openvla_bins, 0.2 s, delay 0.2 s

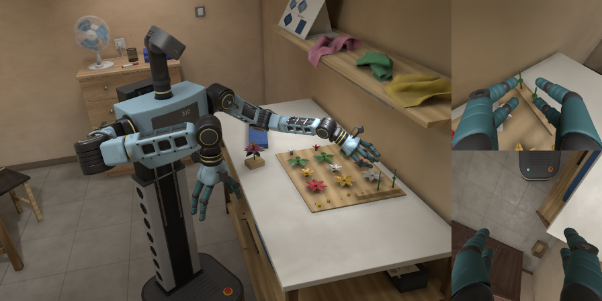R -25 144 1046, 8 87 48, 76 -37 53, 112, tips 19 -66 131, 19 66 131, -19 66 131, -19 -66 131. L 582 36 1492, 81 57 -14, -46 46 -76, 26, tips 19 21 131, 19 -21 131, -19 -21 131, -19 21 131. Base. Camera 956, -8 -87 -48

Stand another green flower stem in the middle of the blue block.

128 128 128 128 128 128 255 128 128 128 128 128 128 128 128 128 128 128 128 128 129 127 128 128 128 59 128 128 128 128 128 128 128 128 128 128 128 128 128 128 128
